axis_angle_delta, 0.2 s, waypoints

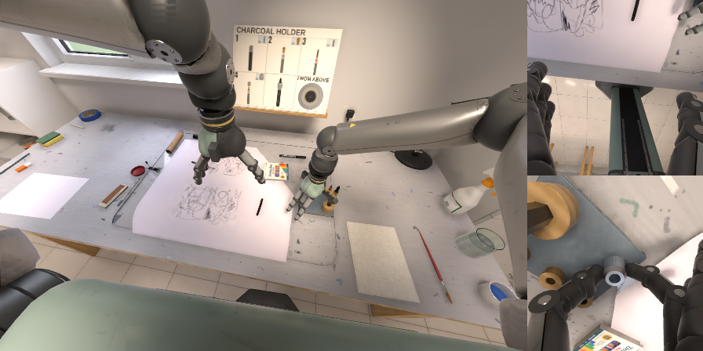R 518 -116 50, 0 1 -100, -72 69 1, 18, tips 0 -20 145, 23 86 142, 0 17 146, -23 84 143. L 392 126 322, 0 0 -100, 0 -100 0, 126, tips 0 76 145, 23 -74 147, 0 -74 147, -23 -74 147. Base. Camera 132 10 651, 63 8 -77, 13 -99 0

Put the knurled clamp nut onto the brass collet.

right position: 0.0 -0.3 4.4; rotation: 0.00 0.00 1.00 6.6; gripper: 0.4; thumb: 0.0 1.1 -0.4; index: 0.0 0.2 -0.1; middle: 0.0 -1.6 -0.7; ring: 0.0 0.4 -0.4
left position: 0.0 0.0 0.0
base: 0.0 0.0 0.0
